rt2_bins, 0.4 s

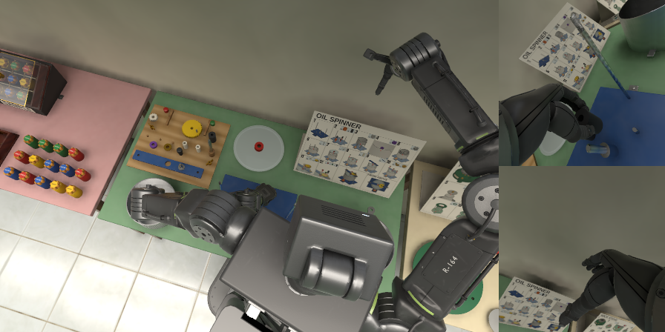R 591 34 1417, 0 0 -100, 100 0 0, 81, tips 13 -10 103, 18 89 104, 3 90 105, -11 90 102, -24 88 86. L 283 161 935, 2 1 -100, -95 31 -1, 23, tips 13 -20 104, 20 -54 106, 5 -56 105, -9 -36 47, -19 -35 43. Base. Camera -22 98 2055, 32 16 -93, 51 -86 3

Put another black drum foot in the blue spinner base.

0 128 128 128 128 128 128 0 128 128 128 128 128 128 128 128 128 128 128 128 128 128 128 111 114 98 128 129 111 230 128 128 128 128 128 128 128 128 128 128 128 128 128 128 128 128 128 128
